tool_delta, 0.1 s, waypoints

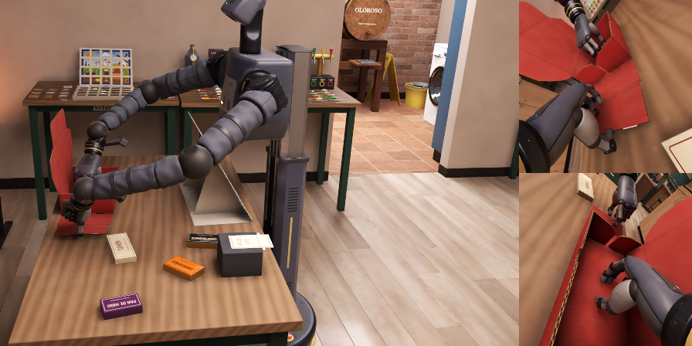R -538 773 1799, 0 100 0, -13 0 -99, 30, tips 15 23 124, 23 66 125, 6 71 125, -10 41 64, -22 40 58. L -508 779 1541, -21 98 7, 37 15 -92, 34, tips 14 -11 109, 16 -78 108, 6 -44 75, -10 -40 66, -21 -39 60. Base. Camera 790, 2 35 94, 100 -5 0

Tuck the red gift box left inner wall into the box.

R501496518499501500503t499500501i501504501m500501500r500500500l500500500 L511457491508495512486t502494497i500500500m500501500r500499500l500500501 B500500500
